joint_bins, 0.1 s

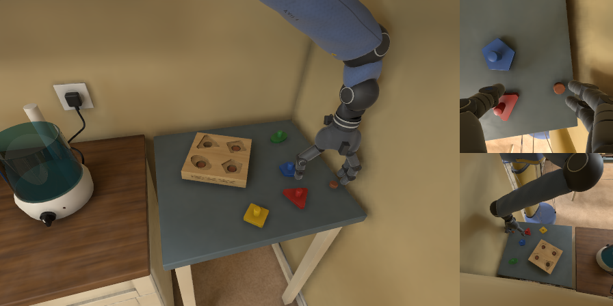R joints 88 33 127 125 61 -22 -67, 162 -675 47, 1 -1 -100, -100 -6 -1, 110, tips 0 -67 177, 15 66 178, -15 65 178. Torso joints 857. Base. Camera 431 -178 551, 0 -75 -67, -100 -5 5

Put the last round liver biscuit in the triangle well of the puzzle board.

128 128 129 128 127 127 130 186 128 128 128 128 128 128 128 128 128 128 128 128 128
